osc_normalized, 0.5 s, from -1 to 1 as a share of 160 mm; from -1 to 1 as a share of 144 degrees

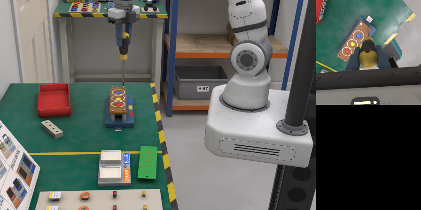R 497 -108 236, 1 0 -100, -52 -85 0, 31. Base. Camera 135 1241 691, 15 -88 -45, -98 -19 4

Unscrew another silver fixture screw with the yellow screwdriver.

[0.014, 0.001, 0.004, 0.002, 0.000, -0.416, 1.00, 0.000, 0.000, 0.000]
